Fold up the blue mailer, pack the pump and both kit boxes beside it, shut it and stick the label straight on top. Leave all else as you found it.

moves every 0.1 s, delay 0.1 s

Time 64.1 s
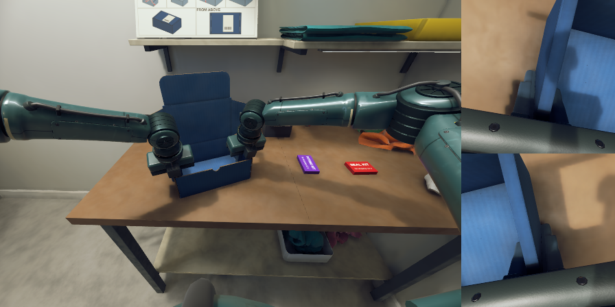C536 R509594368488595530593500536009e581527316 L458594349488594531593500536009e408516291 E491536

B500474518
B500477517
B500480514
B499484511
B499487509
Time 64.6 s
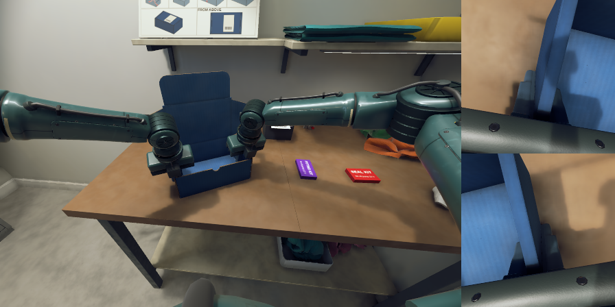C536 R509594368488595530593500536009e580527315 L458594349488594531593500536009e406516292 E491536

B500490507
B500493505
hold
hold
hold
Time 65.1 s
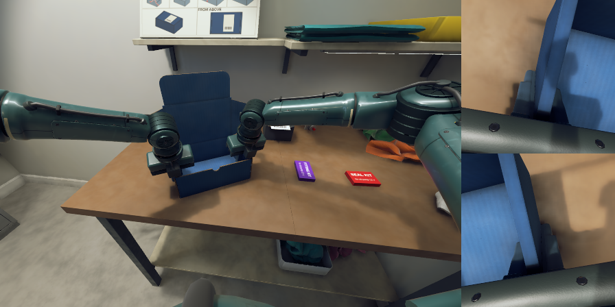C536 R509594368488595530593500536009e580527315 L458594349488594531593500536009e406516292 E491536

R499498501501500500521 L500499502501500500521
R498494502 L500495504501501501500
R498481502501500501500 L501481504
R500467501 L500468502
R503461501 L497461500
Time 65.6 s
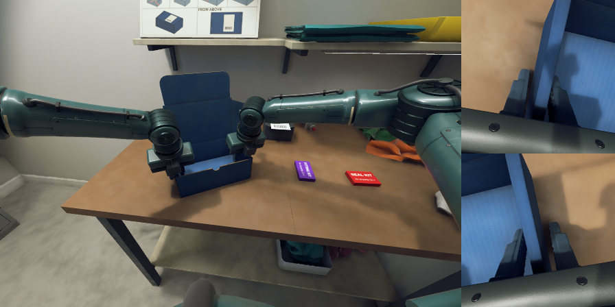C536 R509592368488594531593500536029e580526315 L458592350488594531594500535023e407515291 E491536

R506462503 L494462498e495482488
R509463504 L490464496
R514465504500502500500e507484492 L486465493501499500500
R526470500499511500500e513484489 L481469483503499498500
R538478495498521501540e521488486 L476473472505500496500
